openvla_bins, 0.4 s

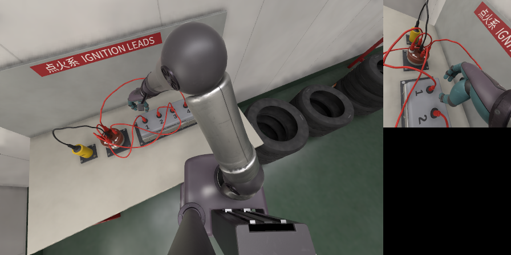R -253 -94 727, -5 45 89, -96 -27 8, 40, tips 15 19 124, 24 74 125, 7 75 125, -10 40 66, -22 39 59. Base. Camera 836, 0 -43 -90

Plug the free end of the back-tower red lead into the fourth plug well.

176 108 91 144 100 159 107 128 128 128 128 128 128 128 128 128 128 128 128 128 128 128 128 128 128
